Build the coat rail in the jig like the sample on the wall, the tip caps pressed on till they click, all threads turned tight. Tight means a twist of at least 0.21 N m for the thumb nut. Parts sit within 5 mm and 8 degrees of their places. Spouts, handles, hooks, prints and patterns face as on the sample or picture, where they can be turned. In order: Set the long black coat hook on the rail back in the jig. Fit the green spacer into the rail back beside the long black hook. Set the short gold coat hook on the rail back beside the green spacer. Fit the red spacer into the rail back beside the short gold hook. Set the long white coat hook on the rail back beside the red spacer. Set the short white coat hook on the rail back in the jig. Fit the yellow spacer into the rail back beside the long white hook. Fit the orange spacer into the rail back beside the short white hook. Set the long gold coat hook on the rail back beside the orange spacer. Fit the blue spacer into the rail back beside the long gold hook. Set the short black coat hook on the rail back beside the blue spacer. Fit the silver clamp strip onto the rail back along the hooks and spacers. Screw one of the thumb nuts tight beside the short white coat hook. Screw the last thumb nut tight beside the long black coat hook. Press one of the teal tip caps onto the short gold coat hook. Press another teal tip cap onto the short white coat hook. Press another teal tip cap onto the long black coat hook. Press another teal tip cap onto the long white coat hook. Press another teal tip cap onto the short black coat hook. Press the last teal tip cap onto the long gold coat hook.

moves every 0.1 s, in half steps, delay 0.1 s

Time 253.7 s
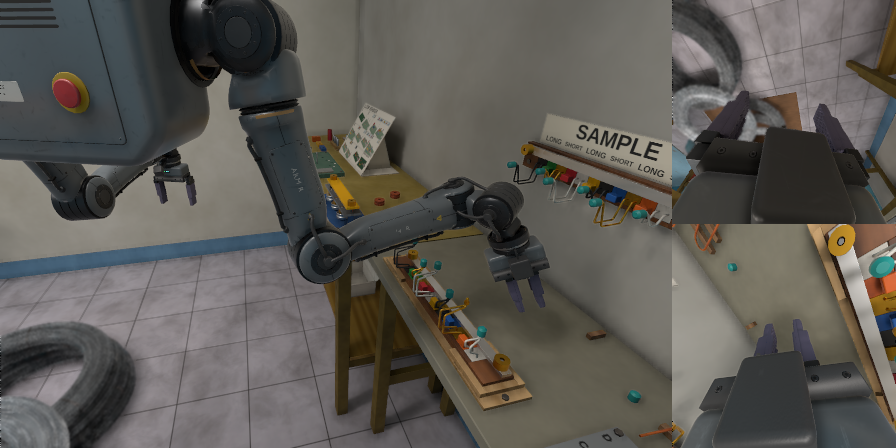C528 R601616383541590485414544526026e496582391 L371622523500600500599500485094e361580435

R561516437538554491500
R559518437542554492500
R559520437542554494500
R561522437540552498500
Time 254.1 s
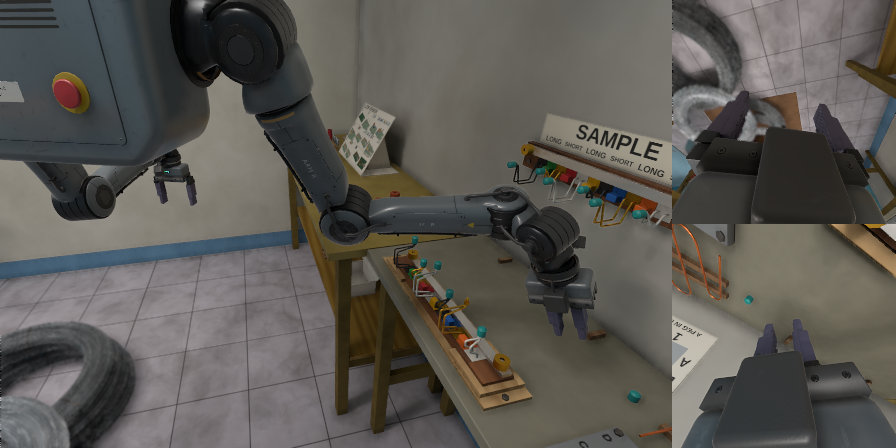C528 R614620369542591496437532570026e513573408 L371622523500600500599500485094e361580435

R563524438540550500500
R562530442540550500500
R557534453533542502500
R548536467525530501500
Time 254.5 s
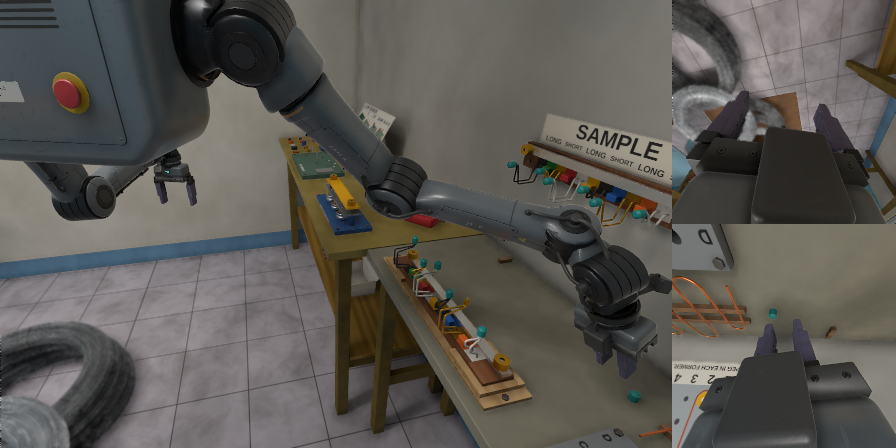C528 R627627357542590508467507594026e535558402 L371622523500600500599500485094e361580435

R538534480515520500500
R523526493506510500500
R511516499
R504506499
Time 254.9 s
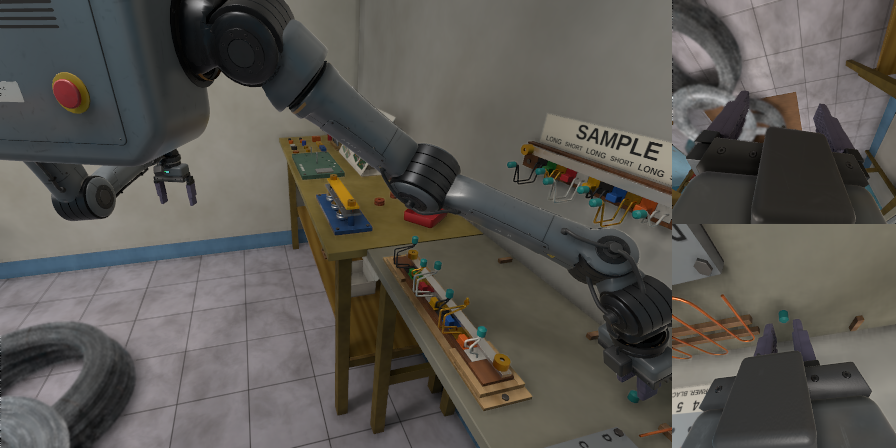C528 R633633355542590511476500597026e540553394 L371622523500600500599500485094e361580435

hold
hold
hold
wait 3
R504508501
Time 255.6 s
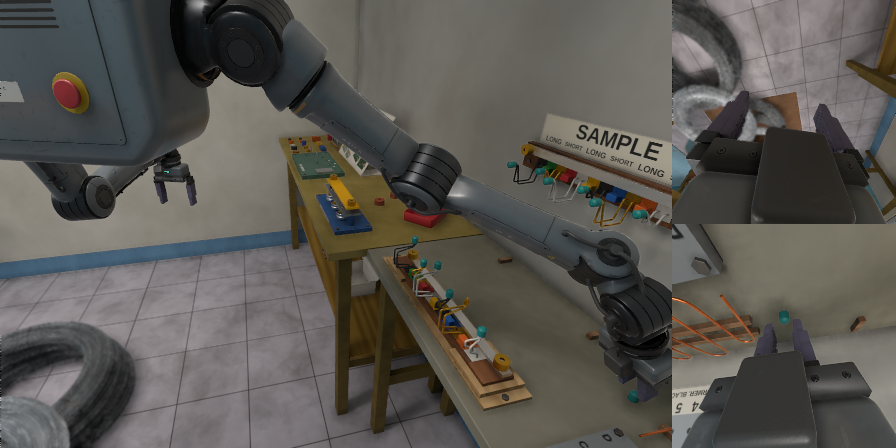C528 R633633354543590510476500597026e540553394 L371622523500600500599500485094e361580435

R508518502
R511522504
R511524504
R511522504
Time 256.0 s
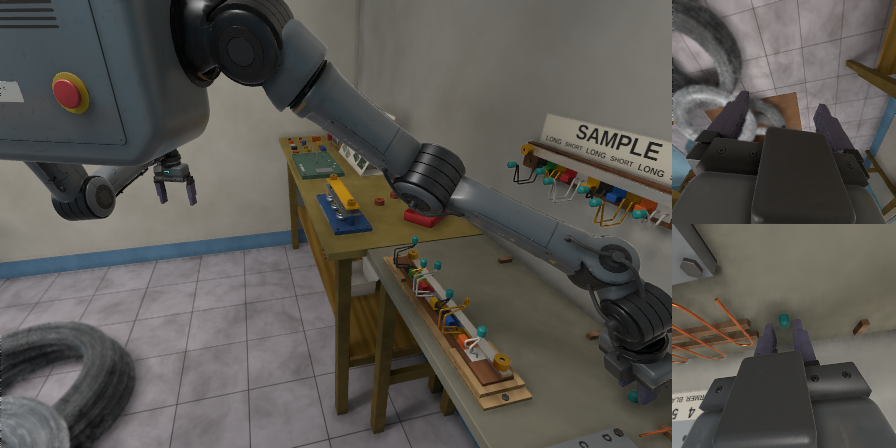C528 R635637355542590510476500597026e542551389 L371622523500600500599500485094e361580435

R508516500500500500474e499500477
R504508501
hold
hold
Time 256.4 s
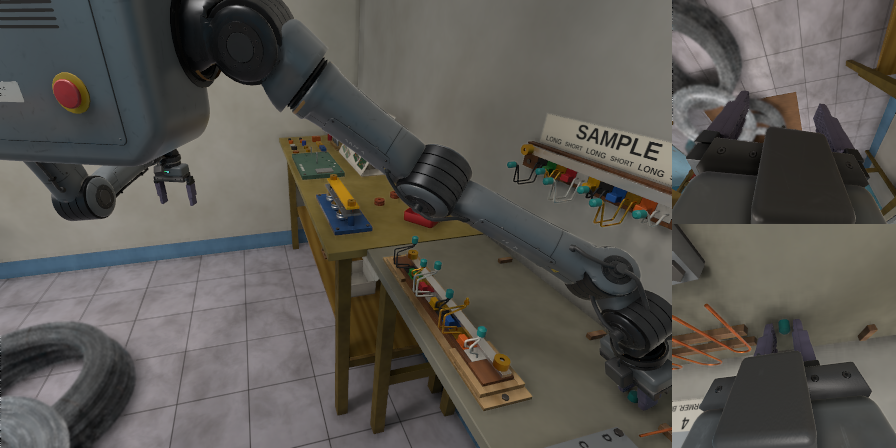C528 R636640355542590510476500597017e542551386 L371622523500600500599500485094e361580435

hold
hold
hold
R500492500
R496486501
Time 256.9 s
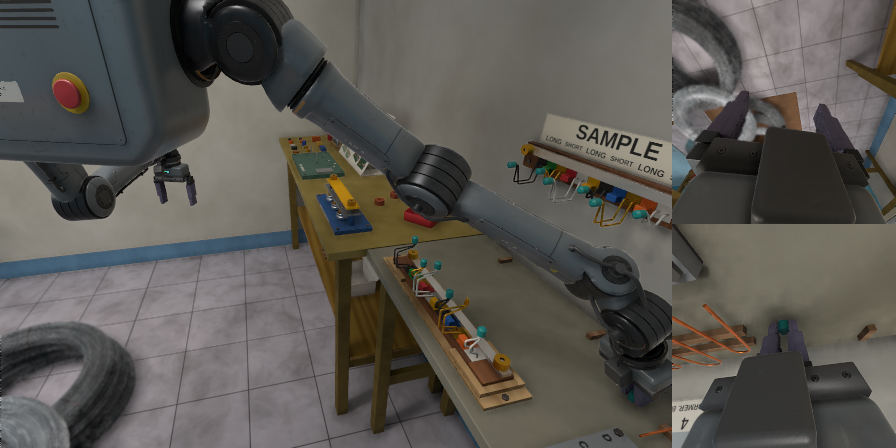C528 R636640356542590510476500597015e542551387 L371622523500600500599500485094e361580435

R482480509500496500500
R464476520501490503500
R441468534501484504500
R423458545501480504500
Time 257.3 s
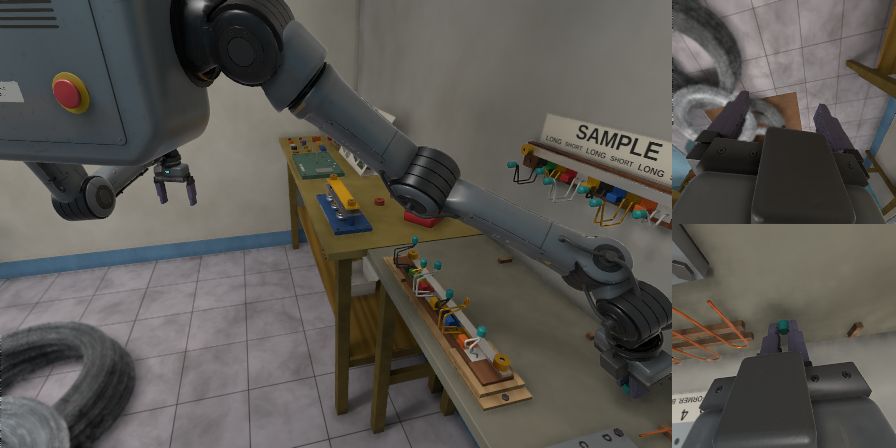C528 R630635358541590513471500596015e536557399 L371622523500600500599500485094e361580435

R411454556503476503500
R404452558503472503500
R401452557501470503500
R399454555501470503500
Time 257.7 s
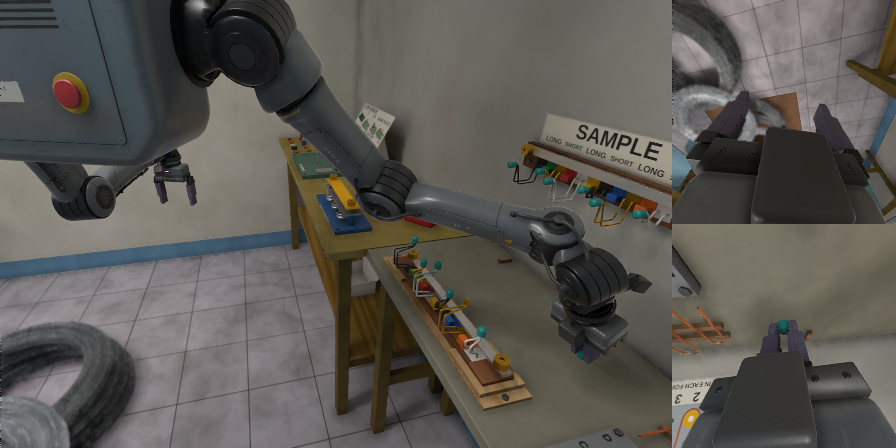C528 R611624370537591521454498589015e519570409 L371622523500600500599500485094e361580435

R398458552504470501500
R397460548502468501500e393550475
R396464545500466500500e396540478
R397468541501468498500e405528483
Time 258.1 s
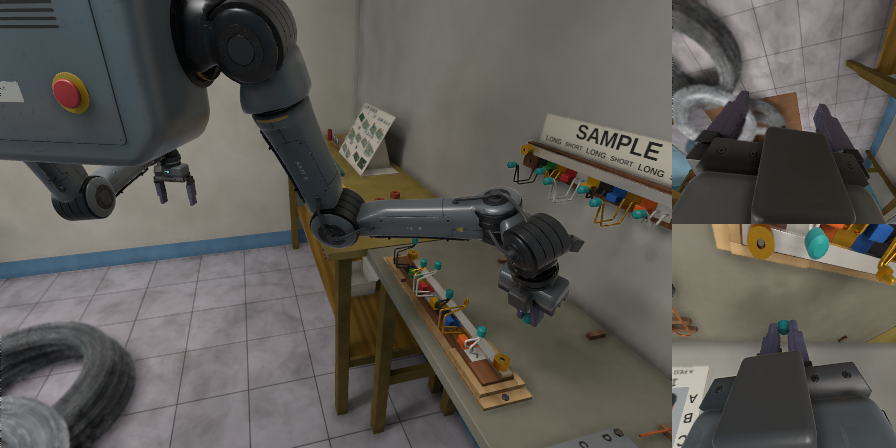C528 R589614382531591529434498576015e495581405 L371622523500600500599500485094e361580435

R412474533501472498500
R429484526501476498500
R451494516501482498500
R472502510500490500500
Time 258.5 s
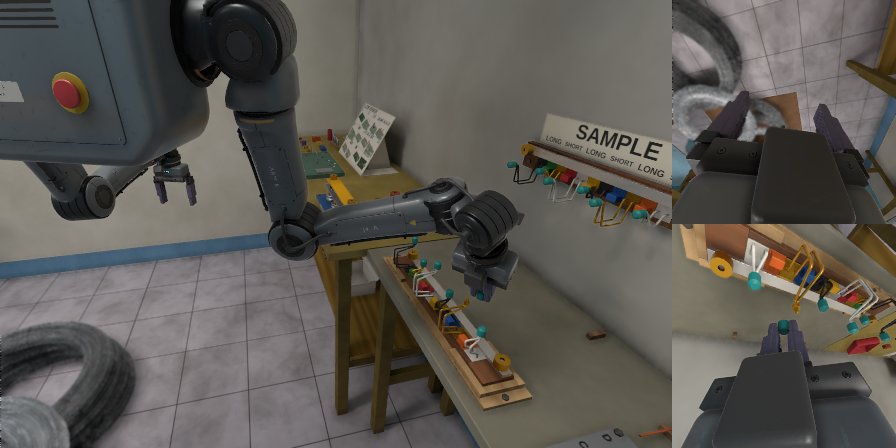C528 R571609389527590535421500561015e481583404 L371622523500600500599500485094e361580435

R489504503
hold
hold
R500500500
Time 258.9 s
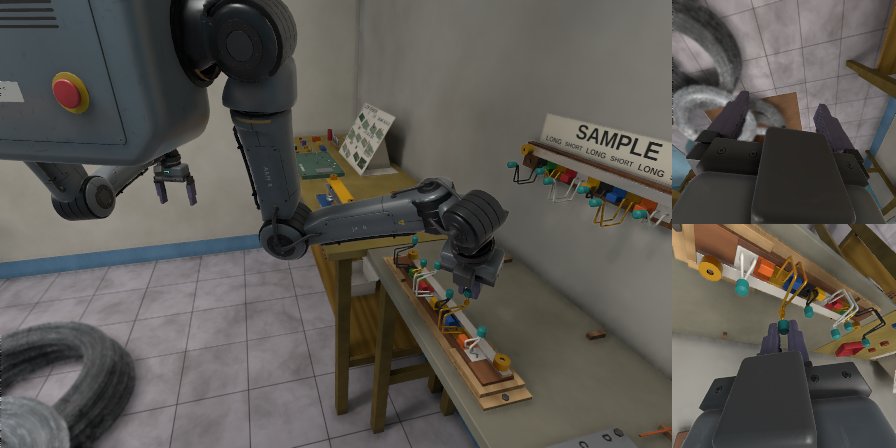C528 R568610390526590536419500559015e479583404 L371622523500600500599500485094e361580435

hold
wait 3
R499506497
R499510497502500501500
R498514499
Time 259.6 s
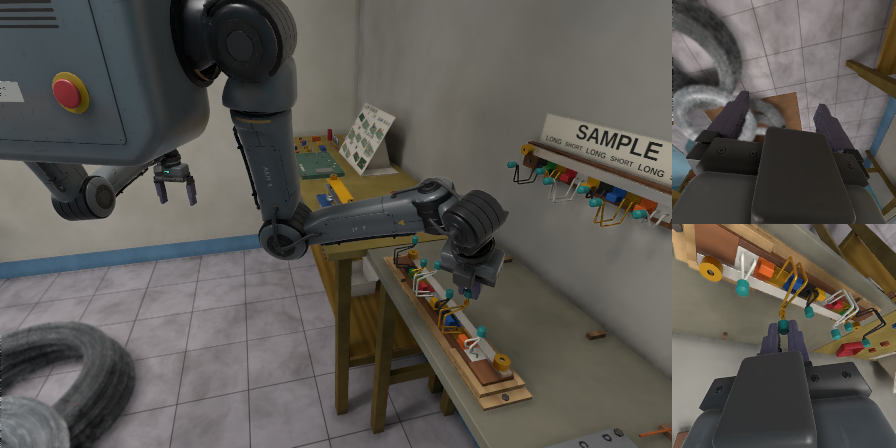C528 R568610390526590536419500559015e479583405 L371622523500600500599500485094e361580435

R500514500
R497516501
R496516501
R492518500
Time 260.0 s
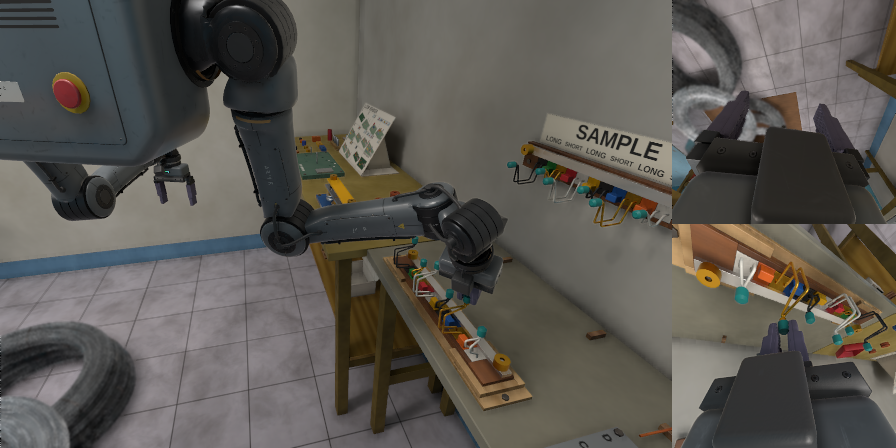C528 R568613390526589536419500559015e479583408 L371622523500600500599500485094e361580435

R489522501
R489524501
hold
hold
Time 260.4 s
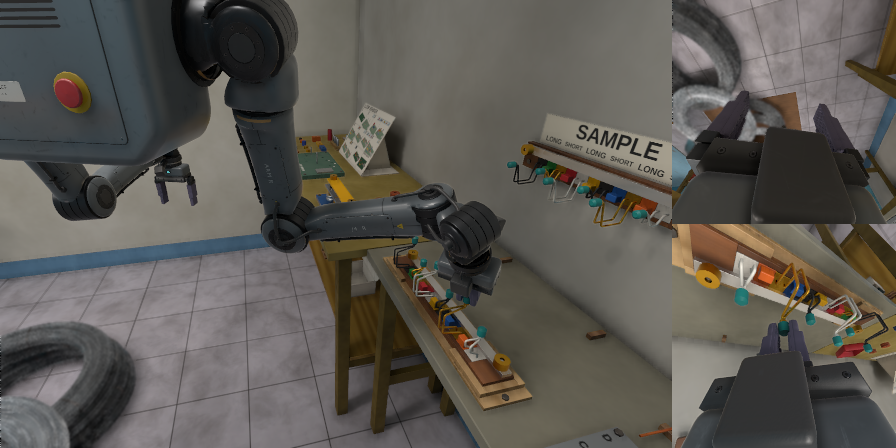C528 R568614390527589537419500559016e479582409 L372622523500600500599500485094e361580435

hold
R494512500
R496506501
R498502499
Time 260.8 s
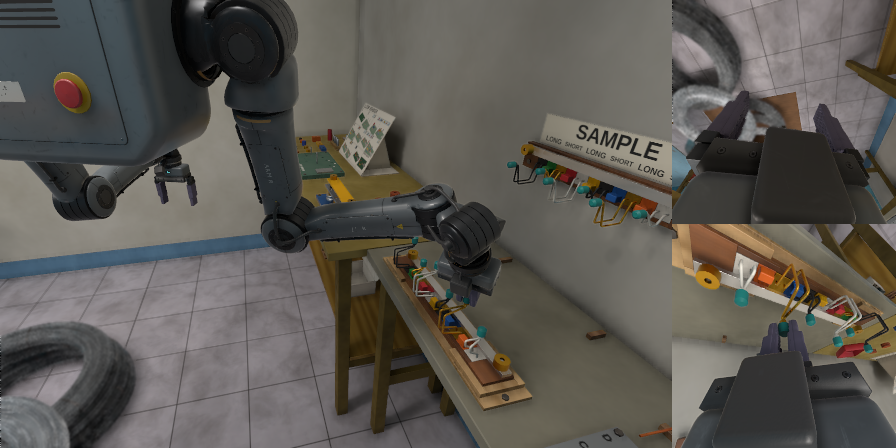C528 R568614390526589536419500559015e479583408 L372622523500600500599500485094e361580435

R500498500
R500496500
hold
hold
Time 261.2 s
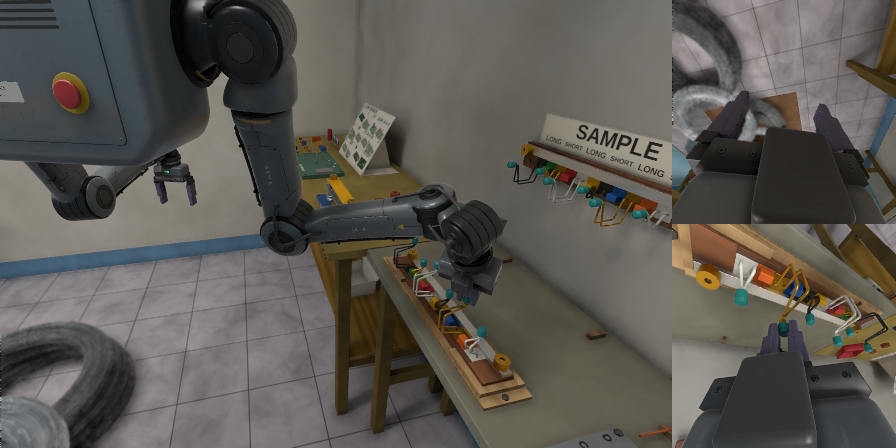C528 R568613390526590536419499559015e479583407 L371622523500600500599500485094e361580435

hold
R500502500
R498504499
hold
hold
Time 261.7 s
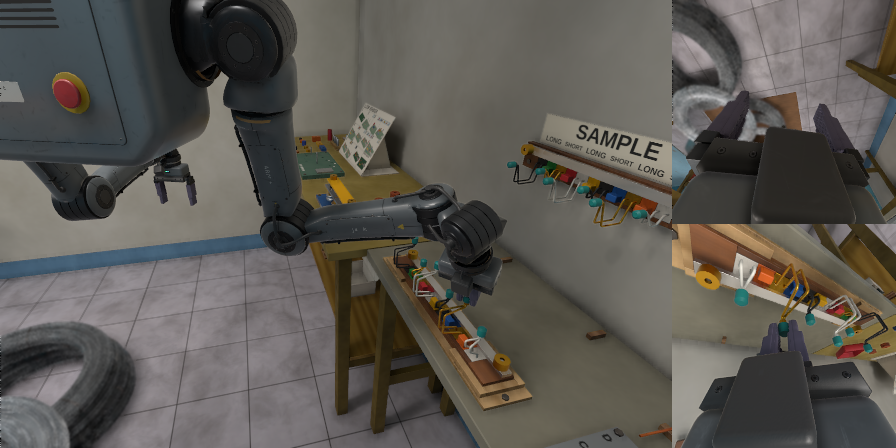C528 R568614390526590536419499559015e479583408 L371622523500600500599500485094e361580435

hold
hold
R498502499500500500511
hold
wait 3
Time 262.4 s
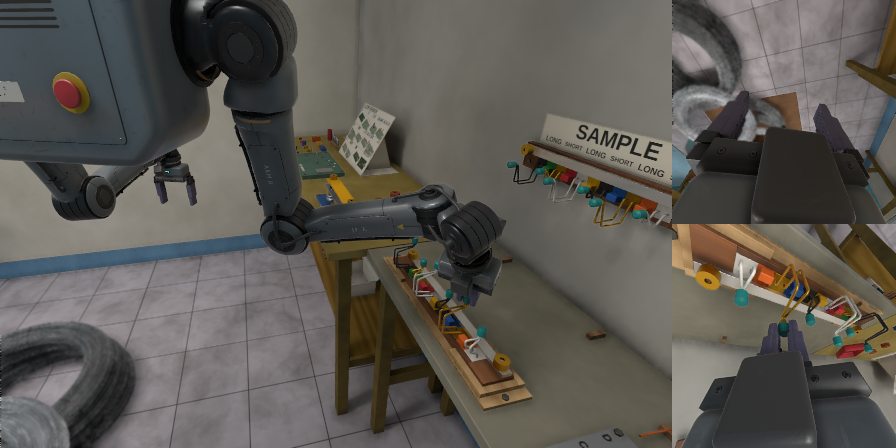C528 R568614390526589536419500559016e479583408 L371622523500600500599500485094e361580435

R500500500
R500498500
R497488495
R494478492497500501474
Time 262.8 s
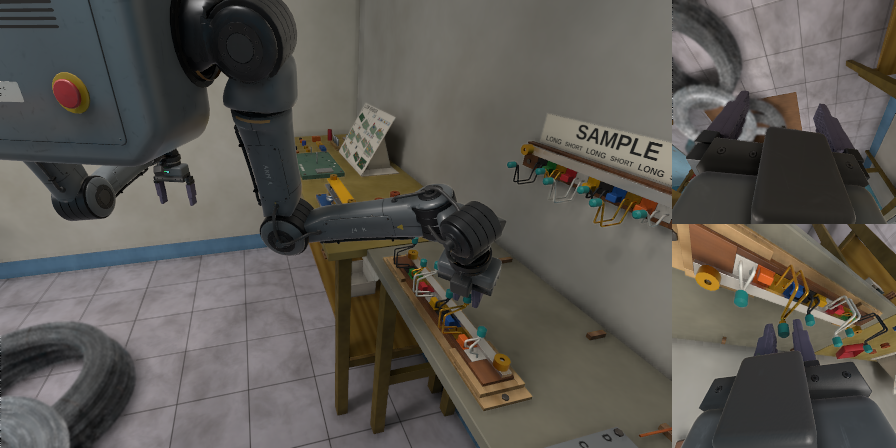C528 R568613390526590536419499559026e479583407 L371622523500600500599500485094e361580435

R495476490495500503500
R496482492490500505500
R503488499476500511500
R505494504462502520500
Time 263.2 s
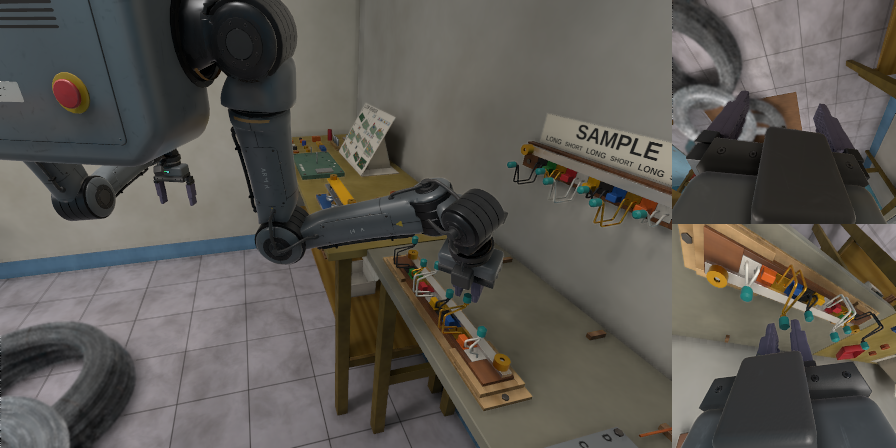C528 R567609388523593530419501559006e477585394 L371622523500600500599500485094e361580435

R503496503460502521500
R503498503465502518500
R501506504477502512500
R501514504490500505500
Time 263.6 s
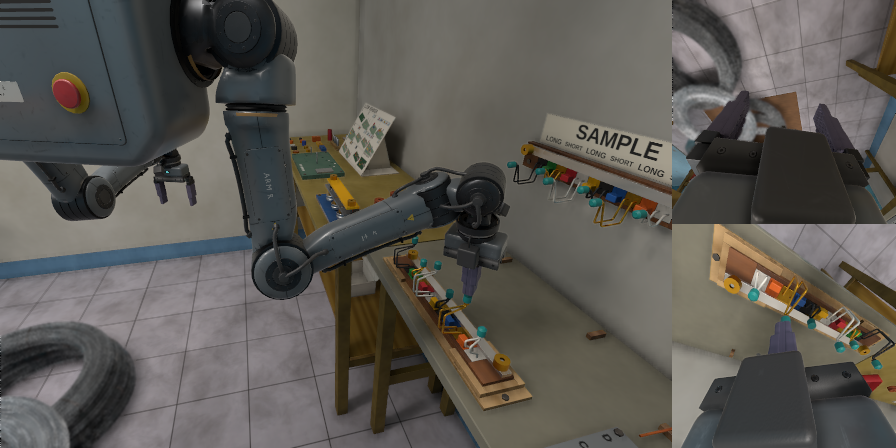C528 R568608389509600502420506559000e483582370 L371622523500600500599500485094e361580435

R497518501
R498514499
R496514501
R494522500
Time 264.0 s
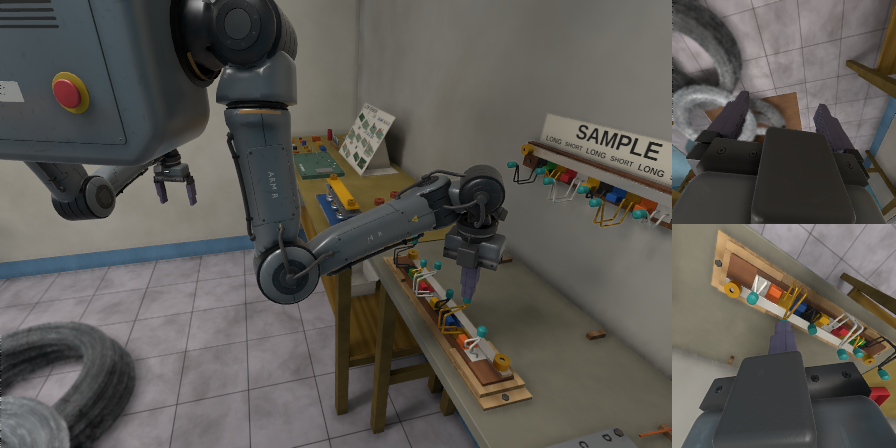C528 R567611389508600500420506559000e482582370 L371622523500600500599500485094e361580435

R490528499
R489530501
R489532501
hold
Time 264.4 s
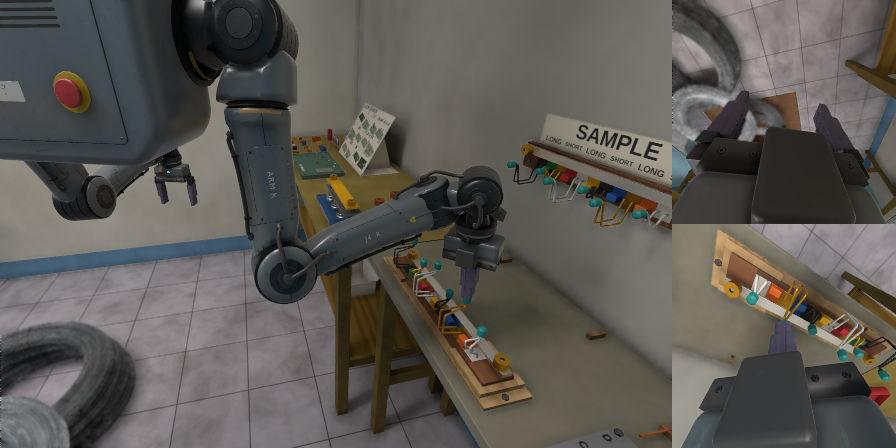C528 R567611389509600500420507559000e481582370 L372623523500600500599500485094e361580435

hold
R492520500
R496508501501500504540
R497496501501500503540
R501482503500500500540
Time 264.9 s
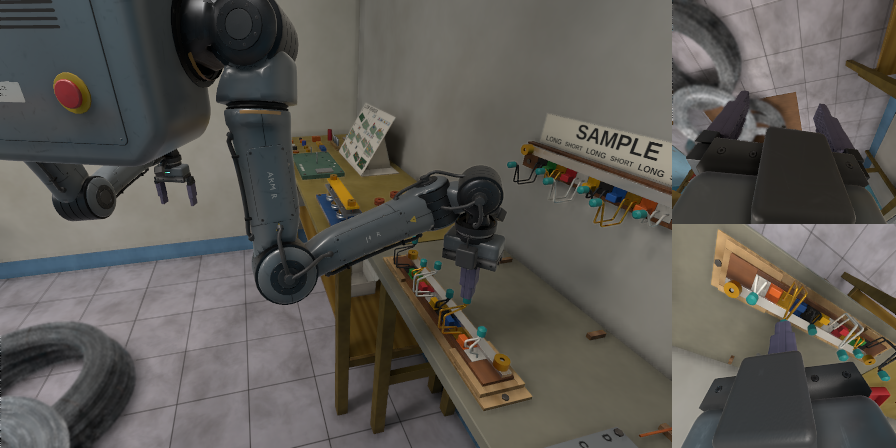C528 R567611389507600500419506559000e482582370 L371623523500600500599500485094e361580435

R515466505499500496540
R531458509501500490540
R548452515501500484540
R561446519500502479530
